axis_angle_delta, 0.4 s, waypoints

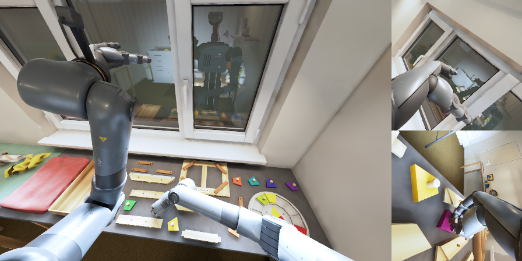R 409 190 35, 37 44 -82, -75 66 1, 6, tips 17 34 123, 25 59 125, 6 53 123, -13 40 65. L 544 183 705, 85 -52 -8, -52 -85 -10, 96, tips 17 13 122, 29 -106 123, 6 -107 125, -18 -107 121. Base. Camera 136 1 770, 78 1 -63, 1 -100 0

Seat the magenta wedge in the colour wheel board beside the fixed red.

right position: 0.0 -0.2 2.2; gripper: 0.0; thumb: 0.1 1.0 -0.2; index: -0.1 -0.9 -0.3; middle: 0.0 -0.2 0.0; ring: 0.0 0.0 -0.4
left position: 0.0 0.0 0.0
base: 0.0 0.0 0.0
